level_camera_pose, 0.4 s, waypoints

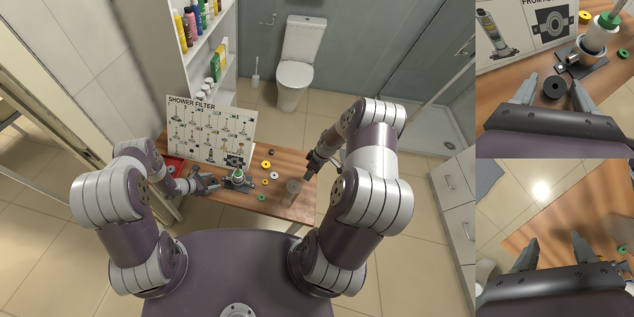R 319 730 419, 0 100 0, -64 0 -77, 64. L -114 798 409, 63 62 47, 59 1 -81, 64. Base. Head 0 56. Camera 821, 0 83 56, 100 0 0
R580683355500600500436500423064 L472699352563562547559501419064 B500500500 E500500

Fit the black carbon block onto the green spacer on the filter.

L472700352563562547559501419024
